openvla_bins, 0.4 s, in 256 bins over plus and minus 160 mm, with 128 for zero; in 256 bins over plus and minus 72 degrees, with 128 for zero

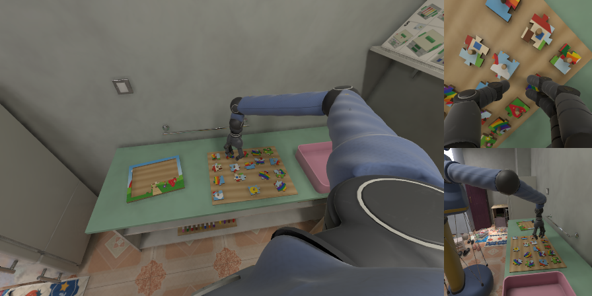R 77 50 1108, 0 70 71, -68 -52 51, 32, tips 0 -28 176, 15 27 178, -15 27 178. Base. Head -31 45. Camera 902, 0 -70 -71

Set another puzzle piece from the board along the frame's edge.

214 104 151 128 161 162 54 128 128 128 128 128 128 128 128 128 128 128 128 128 128
